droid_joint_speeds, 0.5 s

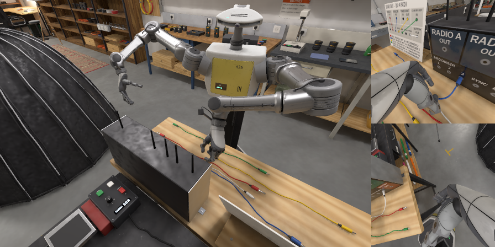R joints 88 138 -118 105 -42 63 -146, 304 -531 1021, 4 88 -47, 48 -42 -77, 104, tips 9 -10 133, 25 112 135, 7 113 135, -11 113 131. L joints 95 39 -87 112 -121 80 -32, 565 -17 951, 17 -43 -89, -78 -61 15, 13, tips 16 -30 122, 18 -71 123, 7 -47 80, -11 -43 71. Torso joints 683. Base. Camera 1075 111 1576, -71 -29 -64, -36 93 -3

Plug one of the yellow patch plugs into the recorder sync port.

[0.00, 0.00, 0.00, 0.00, 0.00, 0.00, 0.00, 0.00, 0.000, 0.000, 0.000, 0.000, 0.000, 0.000, 0.000, 0.000, 0.000, 0.000, 0.000, 0.000, -0.03, 0.33, -0.07, 0.32, -0.19, -0.42, -0.51, 0.87, 0.000, 0.000, 0.000, 0.000, 0.000, 0.000, 0.000, 0.000, 0.000, 0.000, 0.000, 0.000, 0.000, 0.000, 0.000, 0.000]
